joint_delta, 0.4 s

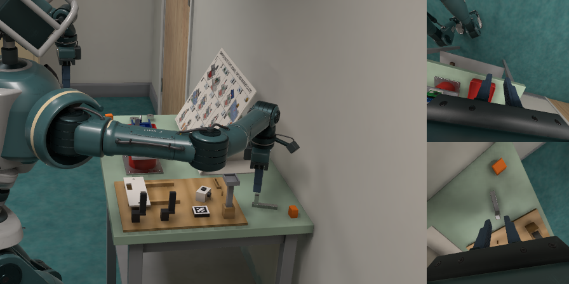R joints 87 52 -90 73 -91 88 72, 544 -369 60, 0 0 -100, -78 -63 0, 28. L joints 133 68 -119 120 -71 93 21, 365 299 186, -1 1 -100, 46 89 0, 26. Torso joints 322. Base. Camera -716 -1453 930, 64 65 -41, 73 -68 7

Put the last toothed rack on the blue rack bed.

R468495492495484462492500 B500500500
